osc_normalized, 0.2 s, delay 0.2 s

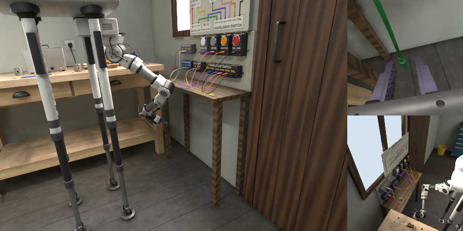R 606 146 442, 80 -4 -59, -6 -100 -1, 30. Base. Camera -113 -1271 1061, 46 82 -33, 86 -50 -5

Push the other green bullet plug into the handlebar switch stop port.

[0.014, 0.002, -0.008, -0.014, 0.072, 0.000, 0.46, 0.000, 0.000, 0.000]
